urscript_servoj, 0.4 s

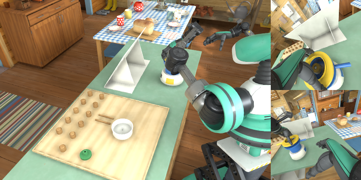R joints 76 40 -30 67 -78 80 -172, 637 -200 201, -28 71 -65, 92 39 4, 96, tips 15 -12 123, 21 106 124, 4 106 125, -13 107 122, -28 104 102. L joints 116 9 -94 62 68 -110 115, 641 81 176, 4 -2 -100, -36 -93 0, 96, tips 16 24 117, 21 -115 119, 4 -116 120, -12 -112 119, -28 -107 100. Torso joints 166. Base. Camera -384 715 858, 73 -27 -63, -35 -94 0
servoj([1.3195, 0.7048, -0.5319, 1.1691, -1.3664, 1.4003, -3.0067]) # right
rq_move(0) # right
set_thumb([0.015, -0.012, 0.123]) # right
set_index([0.021, 0.106, 0.124]) # right
set_middle([0.004, 0.106, 0.125]) # right
set_ring([-0.013, 0.107, 0.122]) # right
set_little([-0.028, 0.104, 0.102]) # right
servoj([2.0296, 0.1549, -1.6410, 1.0822, 1.1877, -1.9211, 2.0119]) # left
rq_move(0) # left
set_thumb([0.016, 0.024, 0.117]) # left
set_index([0.021, -0.115, 0.119]) # left
set_middle([0.004, -0.116, 0.120]) # left
set_ring([-0.012, -0.112, 0.119]) # left
set_little([-0.028, -0.107, 0.100]) # left
set_torso([0.166])
set_base([0.000, 0.000, 0.0000])

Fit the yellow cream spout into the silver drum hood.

servoj([1.3187, 0.7045, -0.5320, 1.1681, -1.3664, 1.4002, -3.0075]) # right
servoj([2.0270, 0.1568, -1.6406, 1.0865, 1.1866, -1.9183, 2.0131]) # left
set_thumb([0.011, 0.009, 0.122]) # left
set_index([0.021, -0.098, 0.124]) # left
set_middle([0.004, -0.105, 0.123]) # left
set_ring([-0.011, -0.107, 0.121]) # left
set_base([0.000, 0.000, -0.0001])
